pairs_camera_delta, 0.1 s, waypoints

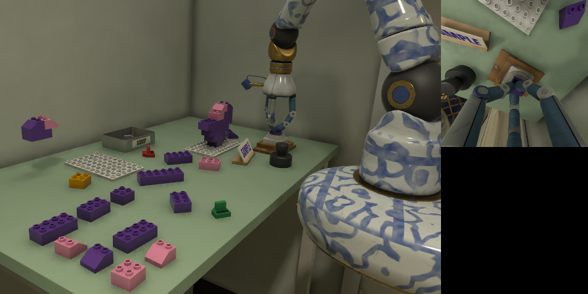R 155 -58 1075, -4 94 33, 52 -26 82, 3, tips 0 -8 145, 8 4 146, -10 5 145. Base. Camera 323, 5 -95 -30

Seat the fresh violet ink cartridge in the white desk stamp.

position x=+0 y=+4 z=+1 grip=+11 thumb thumb_x=+0 thumb_y=+16 thumb_z=-10 index index_x=-26 index_y=-12 index_z=-19 middle middle_x=+25 middle_y=-11 middle_z=-18 | base forward=+0 left=+0 turn_left=+0.0
